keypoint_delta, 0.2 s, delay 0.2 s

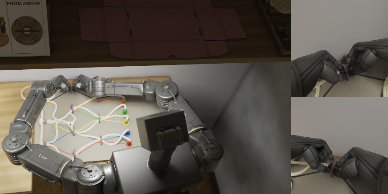R -143 1364 950, -57 82 -6, -10 0 100, 5, tips 12 27 105, 13 51 106, 5 37 57, -8 35 51, -18 34 46. L -168 1364 948, 57 82 11, 19 0 -98, 7, tips 12 -25 104, 13 -51 106, 6 -37 56, -8 -35 50, -18 -34 45. Base. Camera 1385, 12 82 56, 99 -14 0

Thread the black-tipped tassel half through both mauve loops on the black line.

R500500500500500505501500495t501506499i501494498m500500500r500500500l501499501 L500500501502500491498500507t501506500i500495500m500500500r500500500l501500500
